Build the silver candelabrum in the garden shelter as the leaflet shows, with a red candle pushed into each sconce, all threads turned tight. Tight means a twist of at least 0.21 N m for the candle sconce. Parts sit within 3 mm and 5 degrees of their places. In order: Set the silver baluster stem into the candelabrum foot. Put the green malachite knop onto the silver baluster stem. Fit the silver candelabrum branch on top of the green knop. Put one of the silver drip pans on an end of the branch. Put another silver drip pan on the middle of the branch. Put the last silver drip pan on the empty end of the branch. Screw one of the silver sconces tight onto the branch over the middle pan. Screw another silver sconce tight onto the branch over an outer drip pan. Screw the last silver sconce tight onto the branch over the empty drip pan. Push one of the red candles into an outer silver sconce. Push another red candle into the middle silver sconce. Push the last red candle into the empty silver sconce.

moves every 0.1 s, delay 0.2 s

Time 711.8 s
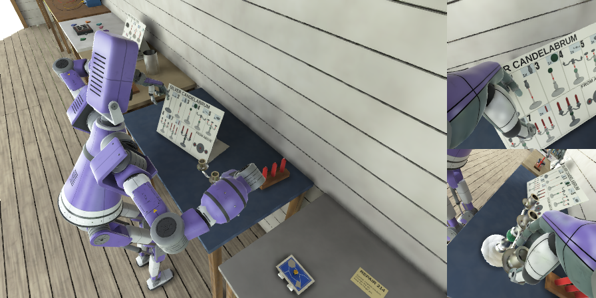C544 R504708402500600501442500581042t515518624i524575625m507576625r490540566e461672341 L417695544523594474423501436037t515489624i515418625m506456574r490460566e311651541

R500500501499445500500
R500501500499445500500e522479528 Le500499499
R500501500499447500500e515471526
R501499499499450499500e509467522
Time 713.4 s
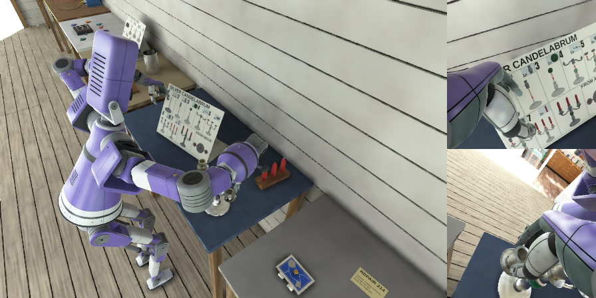C544 R504708402500600500408500460026t515525625i524566626m507567625r490540566e479652363 L416695544523594474423501436037t515489624i515418625m506456574r490460566e311650541

R499500499500552500500t503524492m500491497r500500497
R499499499500554500500t504525491i498486496m500489497r500500497
R499499500501554500500r500500497
R499500500501553500500r500501497
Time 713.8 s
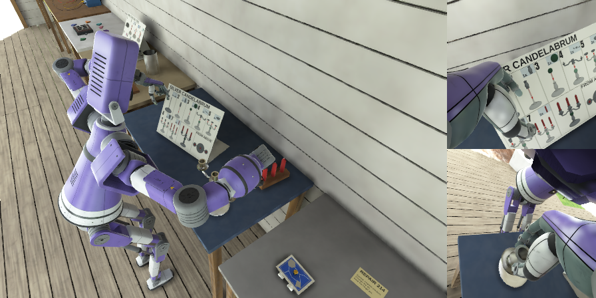C544 R505708402500600499403500523022t514528624i523566624m506565624r490540562e476660356 L417695544523594474423501436037t515489624i515418625m506456574r490460566e311650541

R499500499501554500500t504526491r500501497
R499499500500554500500
R499499500500554500500
R499500500501555499500t505526491r500501499
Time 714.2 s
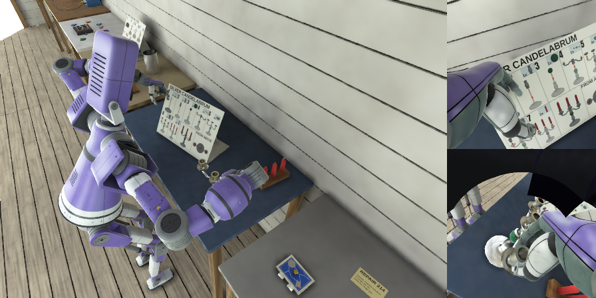C544 R504708402500600500449500586022t514528624i523566625m506565624r490541558e464671343 L417695544523594474423501436037t515489624i515418625m506456574r490460566e311650541

R499500500501555499500
R499499500501555500500
R499500500501554500500r500501499
R499500501500553499500e484504495
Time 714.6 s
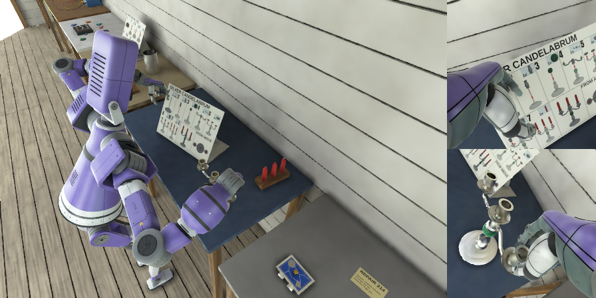C544 R504708402500600499527501596022t514528624i523566625m506565624r490542556e449682335 L416695544523594474423501436037t515489624i515418625m506456574r490460566e311650541

R499500501500554499500
R499500501501554499500
R500500501501554500500e523486508
R500499501500555500500 Le500503501
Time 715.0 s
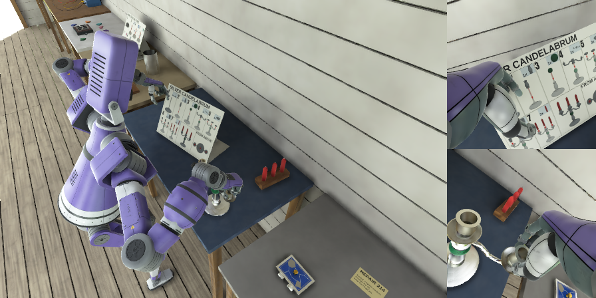C544 R504709402500600500588501547022t514528624i523566625m506565624r490543556e441683332 L416695544523594474423501436037t515489624i515418625m506456574r490460566e311650541

R500500502500554499500
R500500502499550499500
R501499501499534499500
R501499501499517500500
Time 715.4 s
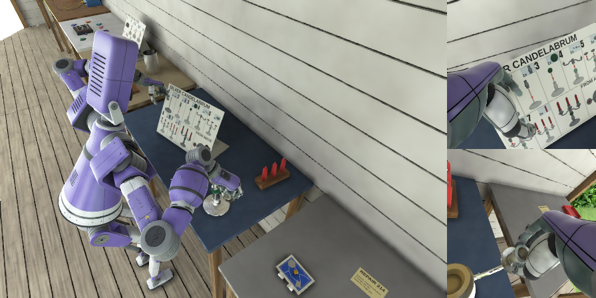C544 R504709402500600501595500470022t514528624i523566625m506565624r490543556e455676337 L417695544523594474423501436037t515489624i515418625m506456574r490460566e311651541

R500499501500508500500
R500499501500506500500
R501499501500506500500t505522493i499488497m500490496
R501499501500506500500t505517495i499490498m500493497
